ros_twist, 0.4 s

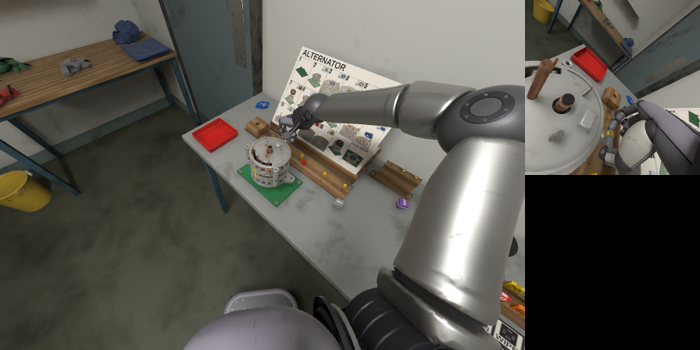R 596 -137 152, 0 -1 -100, 92 39 0, 3, tips 12 26 90, 17 47 92, 6 37 54, -9 35 49. Base. Head -6 54. Camera 123 -12 612, 58 -5 -81, -10 -100 0

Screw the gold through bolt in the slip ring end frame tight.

twist: {linear: {x: 0.001, y: 0.004, z: 0.002}, angular: {x: -0.01, y: 0.01, z: 1.00}}
gripper: {position: 0.007}
thumb: {thumb_x: -0.005, thumb_y: -0.038, thumb_z: 0.013}
index: {index_x: -0.002, index_y: 0.036, index_z: 0.017}
middle: {middle_x: 0.000, middle_y: 0.001, middle_z: 0.003}
ring: {ring_x: 0.000, ring_y: -0.003, ring_z: 0.004}
cmd_vel: {linear: {x: 0.000, y: 0.000}, angular: {z: 0.000}}
head: {pan: 0.00, tilt: 0.00}
